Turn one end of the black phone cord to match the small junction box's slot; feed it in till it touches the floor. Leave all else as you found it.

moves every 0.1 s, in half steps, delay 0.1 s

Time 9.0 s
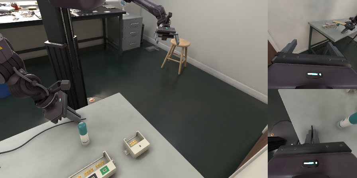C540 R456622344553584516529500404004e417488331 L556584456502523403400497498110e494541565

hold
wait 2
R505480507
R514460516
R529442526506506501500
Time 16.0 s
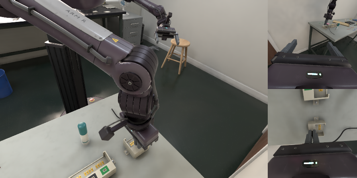C540 R512613313511599509439500579004e441513330 L556584456502523403400497498110e494540565

R497508501
R497506501
hold
R498500504
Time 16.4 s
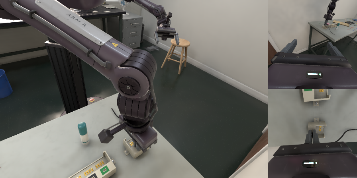C540 R512615313511599509439500579004e441513330 L556584456502523403400497498110e494540565

hold
hold
R498498504
R498496504500500500511
hold
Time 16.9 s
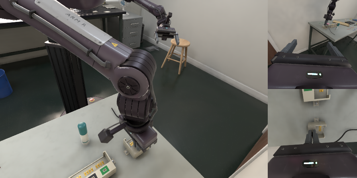C540 R512615313511599509439500579004e441513330 L556584456502523403400497498110e494540565

hold
hold
hold
hold
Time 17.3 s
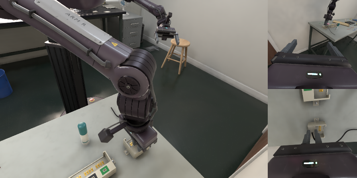C540 R512615313511599509439500579015e441513330 L556584456502523403400497498110e494540565

R497498501
R493496496
R486494493501500498500
R480490487503500495500
